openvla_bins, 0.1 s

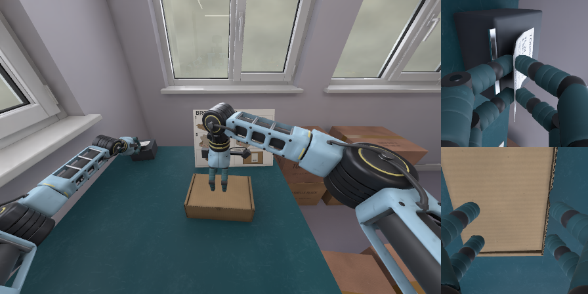R -3 107 505, 0 81 58, -7 58 -81, 64, tips 19 -40 131, 19 40 131, -19 40 131, -19 -40 131. L -441 -2 760, -12 1 99, -8 -100 0, 0, tips 19 7 131, 19 -6 131, -19 -5 131, -19 8 130. Base. Head 6 35. Camera 551, 0 -81 -58

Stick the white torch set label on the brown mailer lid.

128 128 128 128 128 128 146 128 128 128 128 128 128 128 128 128 128 128 128 127 119 127 128 128 128 0 128 128 128 128 128 128 128 128 128 128 128 128 128 128 128 128 128
